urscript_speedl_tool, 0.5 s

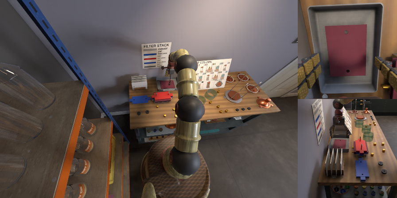R 207 842 800, 0 100 0, 8 0 -100, 116. Base. Camera 925, 0 83 55, 100 0 0

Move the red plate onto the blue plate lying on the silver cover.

speedl(in_tool([-0.067, 0.130, -0.124, 0.00, 0.01, -0.02]), a=5)
rq_move(47)
set_base([0.000, 0.000, 0.000])
